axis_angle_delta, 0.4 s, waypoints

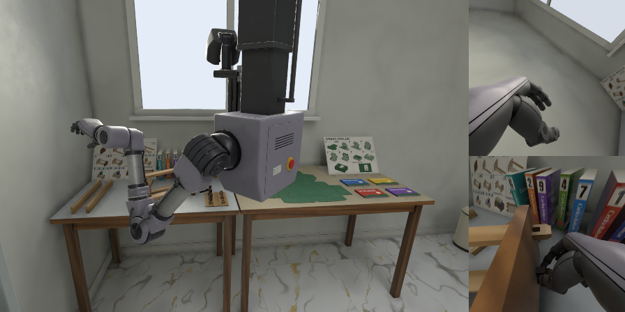R 709 -293 845, 13 56 -82, 83 -51 -22, 2, tips 14 34 124, 21 58 125, 5 45 63, -12 43 56, -28 40 50. L 578 315 1223, 79 11 -61, -62 12 -78, 42, tips 15 -18 124, 23 -75 126, 5 -75 125, -13 -76 122, -34 -76 110. Base. Camera -435 702 1438, 59 -76 -28, -78 -62 2

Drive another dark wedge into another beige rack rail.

right position: 0.0 0.0 -0.1; gripper: 1.2; thumb: 0.1 -0.7 0.0; index: 0.1 0.8 0.0; middle: 0.0 -0.1 0.5; ring: 0.0 -0.1 0.4; little: 0.0 -0.1 0.4
left position: 0.0 0.0 0.0; gripper: 4.2; thumb: 0.0 0.0 0.0; index: 0.0 0.1 0.0; middle: 0.0 0.0 0.0; ring: 0.0 0.1 0.0; little: 0.0 0.0 0.0
base: 0.0 0.0 0.0
